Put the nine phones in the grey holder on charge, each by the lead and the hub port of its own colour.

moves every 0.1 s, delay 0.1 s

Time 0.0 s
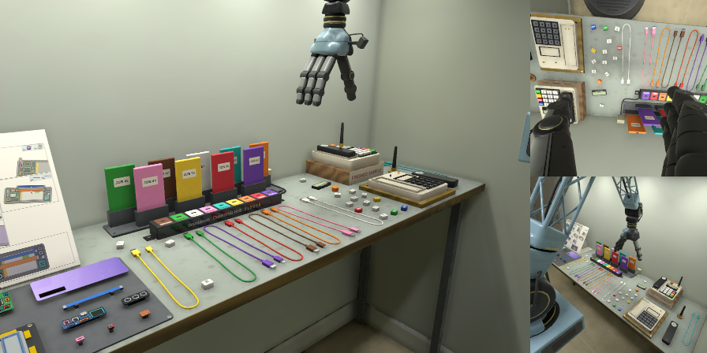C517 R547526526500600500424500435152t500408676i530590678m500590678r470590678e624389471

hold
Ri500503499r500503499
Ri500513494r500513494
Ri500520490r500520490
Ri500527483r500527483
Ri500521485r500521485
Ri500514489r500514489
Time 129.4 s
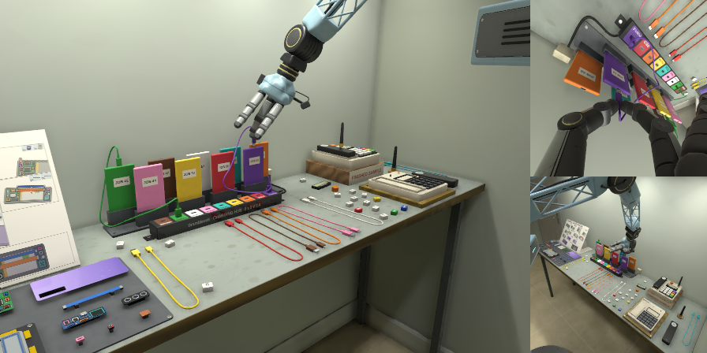C517 R495553534452588500481490402001t500488675i530626656m500512678r470626655e602414490

hold
hold
R499502500500500497500
R498503500501500494500
R496503499
R496502499501500498500
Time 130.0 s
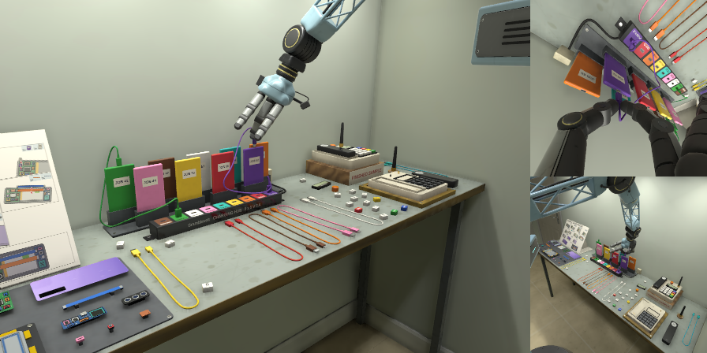C517 R495554534455589500481491402001t500488675i530626656m500512678r470626655e599414488

R500503501
R501503500
R501504499
R501505499
hold
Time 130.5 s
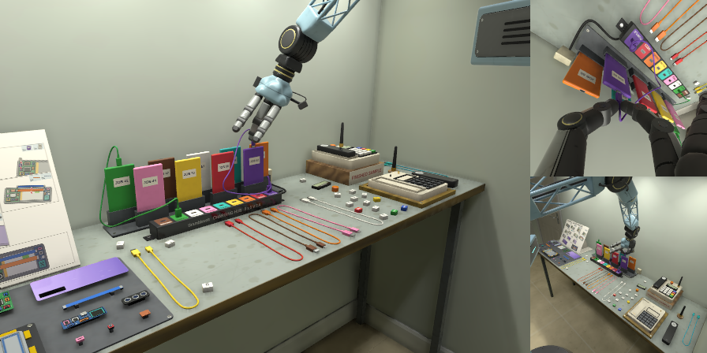C517 R494555534457590501481492402001t500488675i530626656m500512678r470626655e597414487

Rt500502500m500495498
Rm500492497
Rt500504500
Rt500505500
Rt500506500
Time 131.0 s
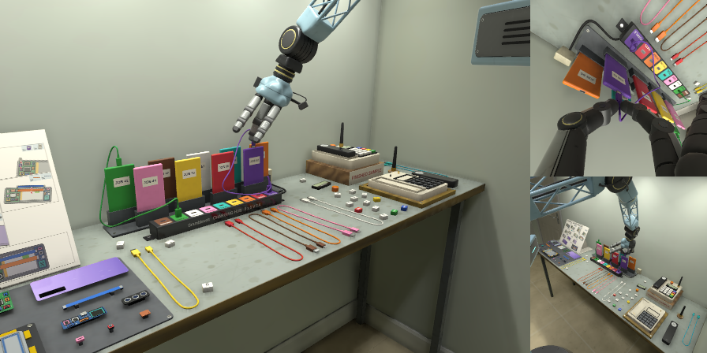C517 R494555534456590501481492402001t500488675i530626656m500512678r470626655e597414487

Rt500506499
R500505499501502498500
R499506498502503497500
R499507498
R500508499
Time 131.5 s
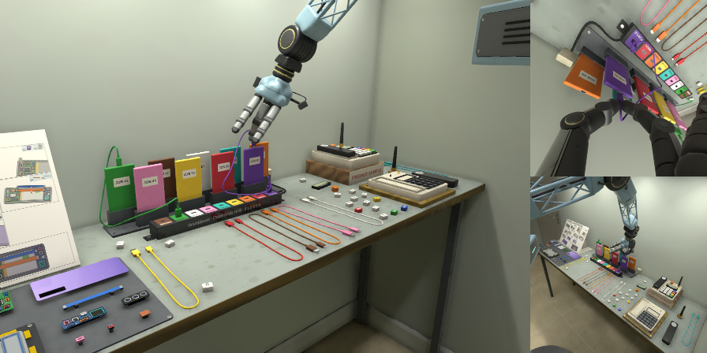C517 R494555534458591503479494402001t500490676i530626656m500514678r470626655e594413486

R502508500
R501508499
R500508499
hold
Rt500499499m500493498
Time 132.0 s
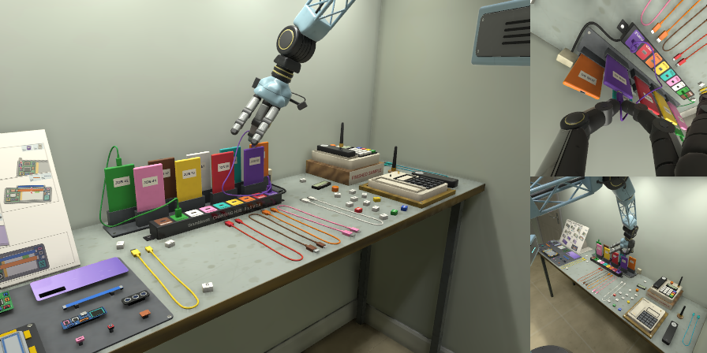C517 R494556534459591504478495403000t500490676i530626656m500514678r470626655e593412485

Rt500498498m500492497
Rt500497497
Rm500492497
Rt500501499m500494499
R502507500501501503500t500504500m500496500
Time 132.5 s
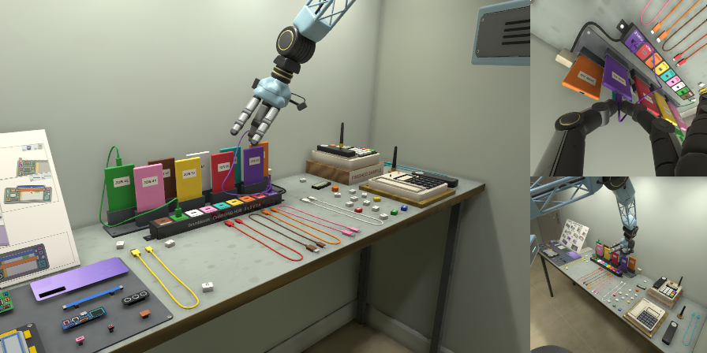C517 R494556534459591504478495403001t500487673i530626656m500511676r470626655e593413485

R503508500502501505500
R504509500501501504500
R501510499
R500509500
R501509500
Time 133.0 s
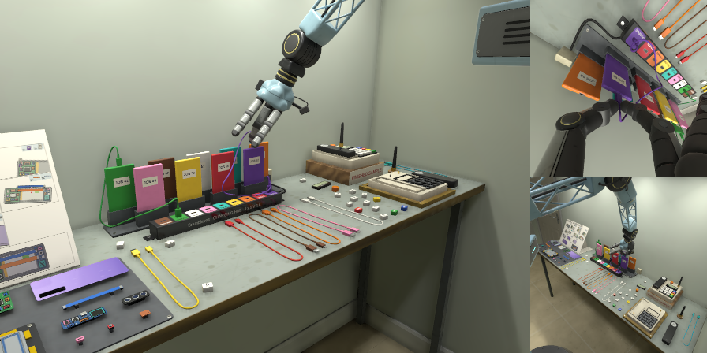C517 R494557534454588506477495403001t500488674i530626656m500512677r470626655e597414487

Rt500503502m500494499
Rt500505501
hold
Rt500506501m500494499
Rt500505500m500493498
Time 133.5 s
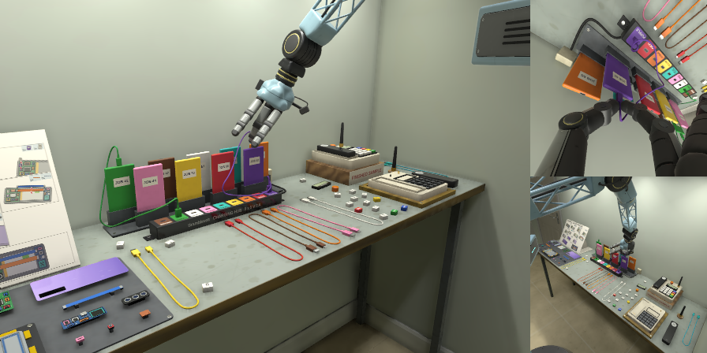C517 R495557534454588506477495403001t500489675i530626656m500513678r470626655e597414487

Rt500505499m500492497
hold
R500509499
R500504499
R500499499
R500499500
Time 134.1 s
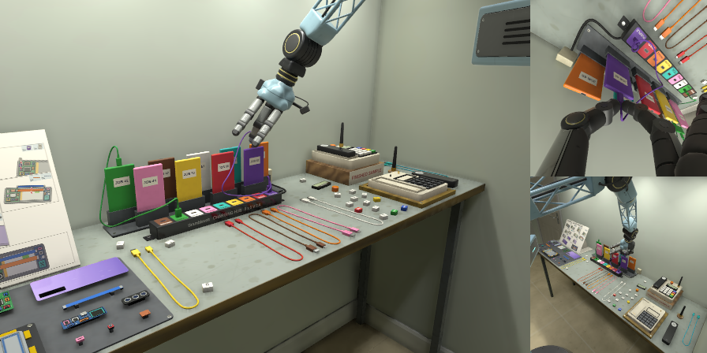C517 R495556534454588506477495403000t500491676i530626656m500515678r470626655e597413487

Rt500498498m500492498
Rt500496498m500491497
hold
Rt500499497m500491496
Rt500496498m500504500
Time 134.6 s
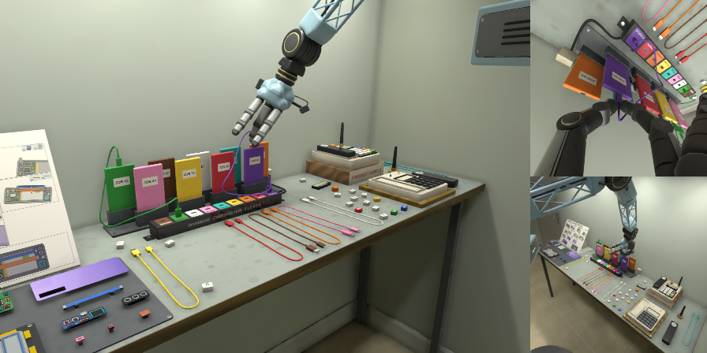C517 R495556534454589506478495403002t500487675i530626656m500512678r470626655e597413487

Rt500496498m500504500
Rt500495498m500504499
Rt500491501m500504499
Rt500488502m500504499
Rt500491503m500506501
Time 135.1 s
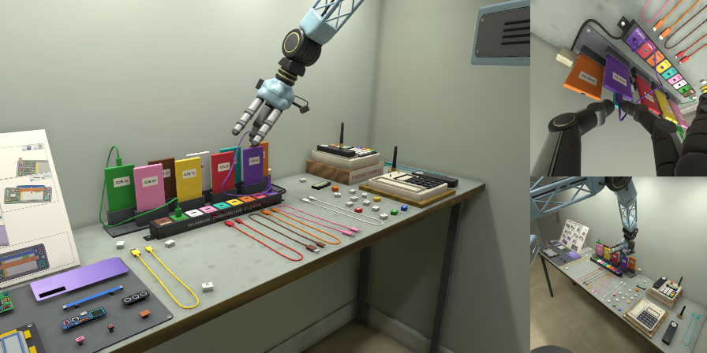C517 R495556534454589506477495403012t500480673i530626656m500515677r470626655e597413487

Rt500494502m500507501
Rt500497501m500507501
Rm500507501
Rm500506501
hold
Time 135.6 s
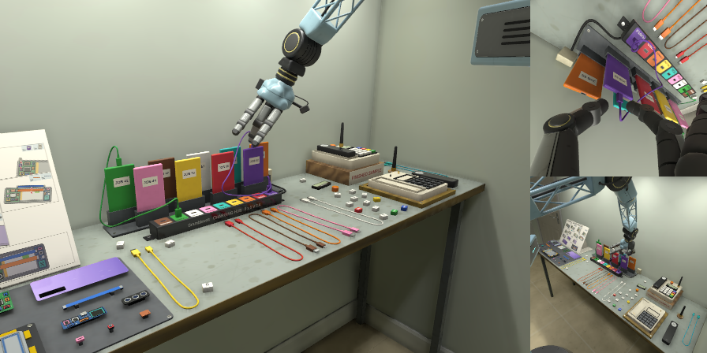C517 R495556534454589506477495403030t500470676i530626656m500524678r470626655e597413487

Rt500499500
hold
R501498500m500501500
R503494499
R506488499
R510482498e508483496
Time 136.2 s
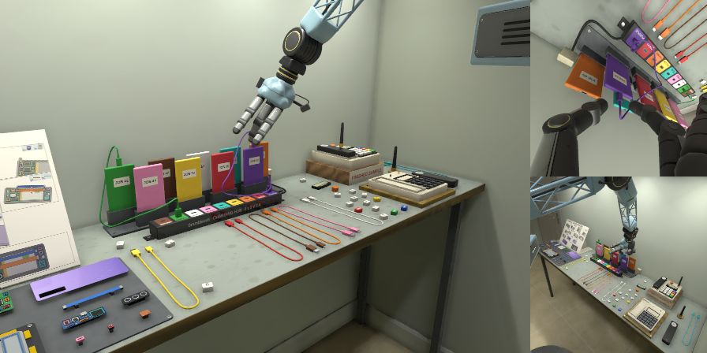C517 R496555534454589506477495403036t500469676i530626656m500528678r470626655e598412487

R512478498e510480495
R512477499e511480495
R511481499
R506488499
hold
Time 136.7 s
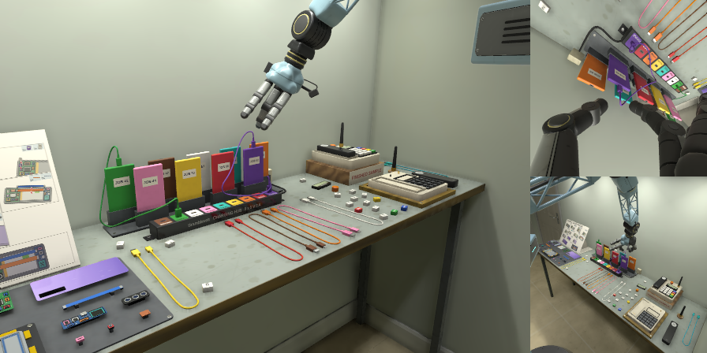C517 R501545534454589506477495403036t500469676i530626656m500528678r470626655e603402485

hold
hold
R496508490t500484497i500499501m500516497r500498501
R491518478t500488492m500512491
R486528466t500494487m500506487
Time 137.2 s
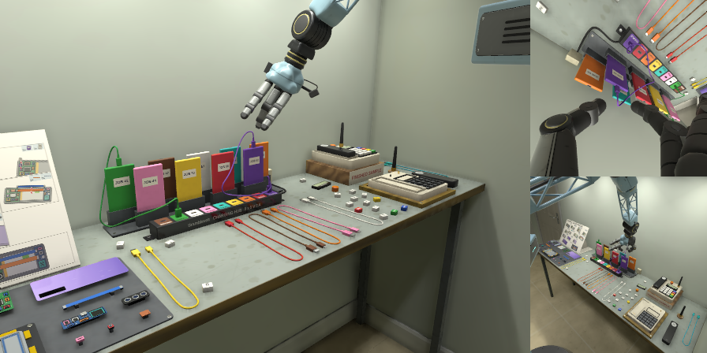C517 R501545532454589506477495403042t500467675i530626656m500531678r470625656e603402484

R483532460499501499500t500503485i500499501m500496485
R482535457493504495500t500507489m500493490r500501500
R480536457488509491500t500506494m500491495
R480534460486513487500m500490499e445516478
R482531461487515484500t500503500m500489500e447519477
